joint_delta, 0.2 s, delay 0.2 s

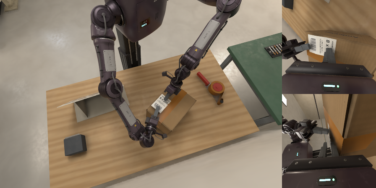R joints 58 33 -114 34 32 108 -15, 464 -204 222, -51 85 -16, 3 -16 -99, 13. L joints 95 8 -127 93 -23 1 4, 447 -116 219, 8 -50 -86, -13 85 -50, 0. Torso joints 917. Base. Camera 607 -425 1069, -31 22 -92, 63 78 -3

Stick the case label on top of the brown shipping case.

R503515511477486532490502 L495496498495499501500501 B500500500
